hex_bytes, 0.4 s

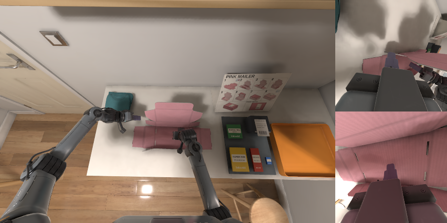R 58 888 165, -24 96 17, 97 25 -1, 0. L -196 842 279, 63 75 19, 77 -64 -3, 0. Base. Head 0 69. Camera 932, 0 93 36, 100 0 0

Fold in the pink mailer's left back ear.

791881962800800800FFF7FE7FE920800800800FF8800800800800800
